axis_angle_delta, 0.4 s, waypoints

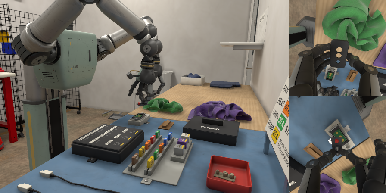R 464 2 108, -10 6 -99, -82 56 12, 4, tips 0 -13 145, 23 90 138, 0 9 146, -23 92 138. L 443 192 117, -4 0 -100, 99 14 -4, 36, tips 0 29 145, 23 -24 146, 0 -24 146, -23 -24 146. Base. Camera 793 -901 324, -33 92 -20, 94 34 1

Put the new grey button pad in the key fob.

right position: -1.3 0.3 0.0; rotation: 0.00 0.00 1.00 17.0; gripper: 0.0; thumb: 0.0 0.4 -0.1; index: 0.0 0.0 0.0; middle: 0.0 -0.5 -0.2; ring: 0.0 0.3 -0.3
left position: 0.0 0.0 0.0; rotation: 0.97 -0.24 -0.03 0.1; gripper: 2.1; thumb: 0.0 -2.4 -0.8; index: 0.0 1.5 -0.5; middle: 0.0 1.5 -0.5; ring: 0.0 1.5 -0.5
base: 0.0 0.0 0.0
